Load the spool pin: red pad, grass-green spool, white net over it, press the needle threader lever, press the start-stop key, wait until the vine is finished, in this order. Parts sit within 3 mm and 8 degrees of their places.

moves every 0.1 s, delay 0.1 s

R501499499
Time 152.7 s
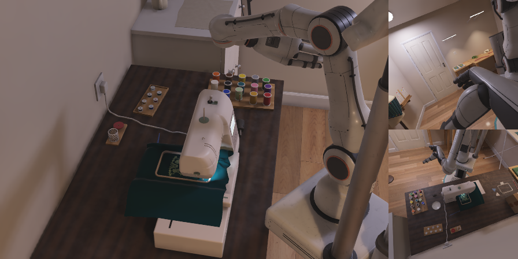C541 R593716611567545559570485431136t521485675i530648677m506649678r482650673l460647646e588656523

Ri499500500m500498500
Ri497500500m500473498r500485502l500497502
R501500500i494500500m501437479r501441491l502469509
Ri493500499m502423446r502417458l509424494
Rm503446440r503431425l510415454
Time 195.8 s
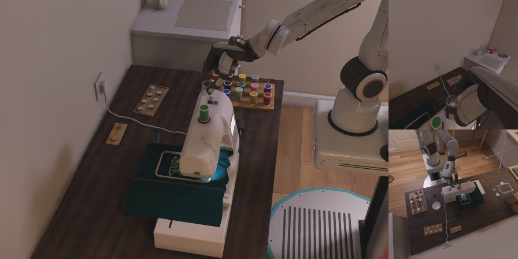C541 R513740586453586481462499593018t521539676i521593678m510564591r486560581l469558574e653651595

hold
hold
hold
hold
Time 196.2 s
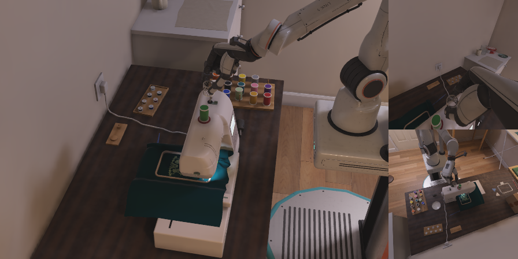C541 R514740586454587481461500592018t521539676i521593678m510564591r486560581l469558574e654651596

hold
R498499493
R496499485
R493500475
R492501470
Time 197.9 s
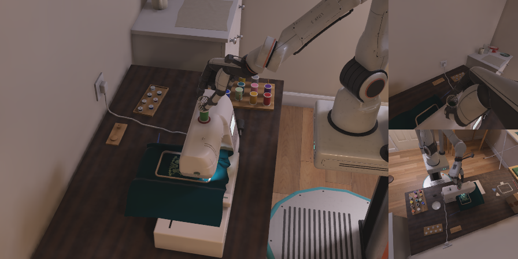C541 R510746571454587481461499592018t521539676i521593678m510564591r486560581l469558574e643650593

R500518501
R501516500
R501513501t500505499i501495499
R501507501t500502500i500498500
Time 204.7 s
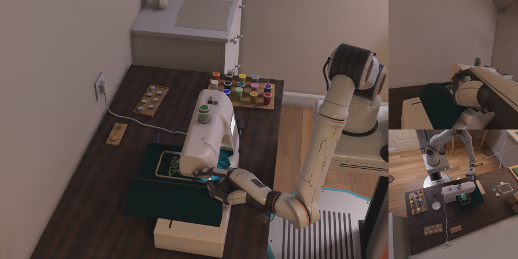C541 R516796511429569513464448578000t547611634i543657672m508557591r486554583l469553578e605686530

R500509503i496498501
R501507503
Ri495497501
hold
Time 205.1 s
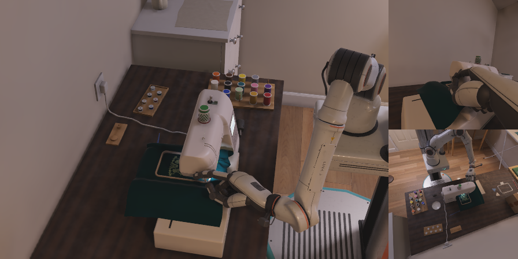C541 R516799511428568513464447577000t547611634i543658671m508557591r486554583l469553578e604688528

Ri494496502
hold
R501498501i494495503
R502491498
R504485494i494495502
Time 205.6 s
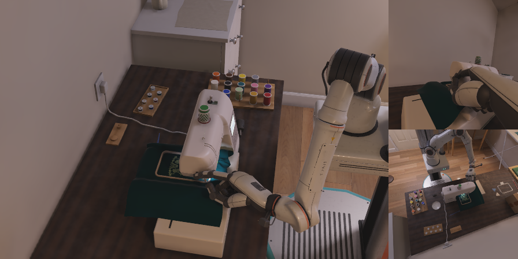C541 R516799511428568513464447577000t547611634i541658672m508557591r486554583l469553578e604688529

R508481491497501499500
R515485490495501501500i497496501
R524496492492502502500i500498500
R530505496489503503500i504502499
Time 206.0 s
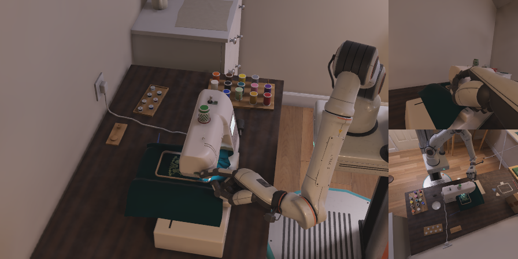C541 R521793507428569510465451580000t547611634i536653674m508557591r486554583l469553578e608683530

R534507503488504504500i504503499
R532507514487505504500
R527509526486507504500
R522509532487508504500
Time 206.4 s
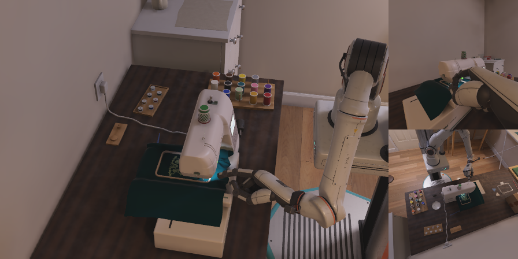C541 R534796509425566502472465590000t547611634i540656673m508557591r486554583l469553578e614681530

R517508529489507504500
R513505521492506503500
R509504515495505501500
R504502509497503500500
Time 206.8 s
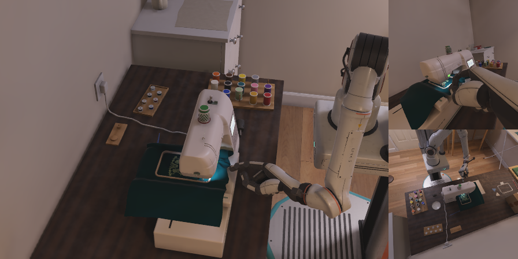C541 R541799520421561500483478596000t547611634i540656673m508557591r486554583l469553578e616678532

R501500504
hold
hold
hold
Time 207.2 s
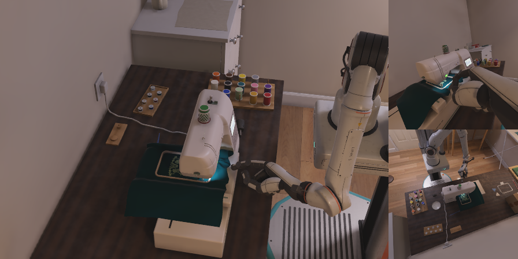C541 R541799521421562500484480597000t547611634i540656673m508557591r486554583l469553578e616677532

hold
R494500503
R487501505
R482501505
R481500505
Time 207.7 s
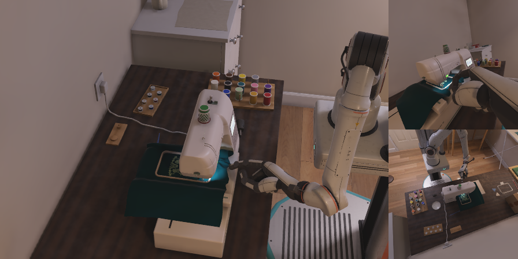C541 R539800522421562500485480597000t547611634i540656673m508557591r486554583l469553578e615678533

R484499505
R489498504
R493497502
R494497502
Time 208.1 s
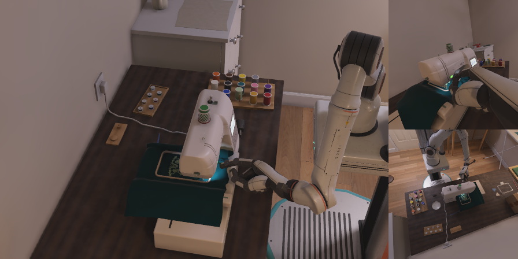C541 R532800523421562500484480597000t547611634i540656673m508557591r486554583l469553578e611678534

R495497502
R495497502i502501500
Ri503502499
Ri505503499
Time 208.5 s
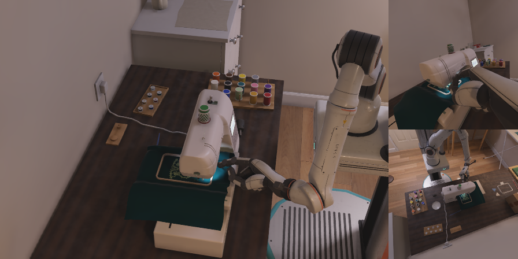C541 R530799524421561501486480597000t547611634i538653673m508557591r486554583l469553578e610678535

R497500501i505504498
Ri506505498
hold
Ri507506498
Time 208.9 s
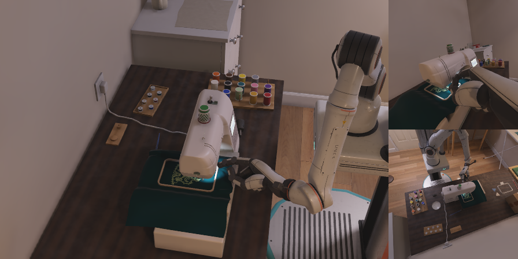C541 R530799524421561502486480597000t547611634i538653673m508557591r486554583l469553578e610678534

Ri507507497
Ri507507497
Ri507508496
R497499501i508508496
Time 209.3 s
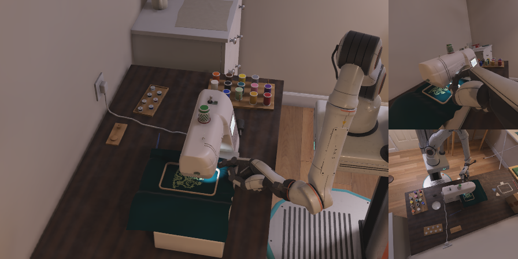C541 R530799524421561502487480597000t547611634i539653673m508557591r486554583l469553578e610678534

R500500500
R503501499
R506501498
R508501498i505505498
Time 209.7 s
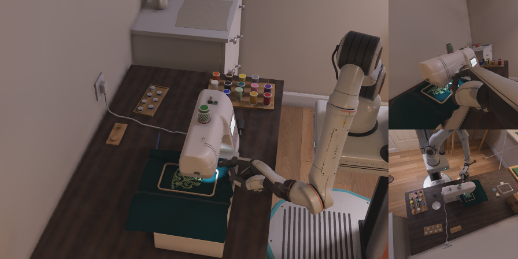C541 R531799524421561501486480597000t547611634i543657671m508557591r486554583l469553578e610678534

R512501499i502504499
R519500499i496497502
R526496497i494494503
R531492495
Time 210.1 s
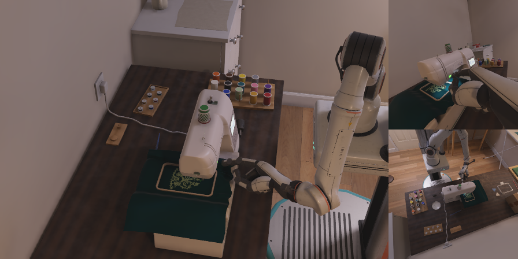C541 R536800523421562500485480597000t547611634i546662670m508557591r486554583l469553578e613678533

R533486492
R535481490
R535478489
R530480490
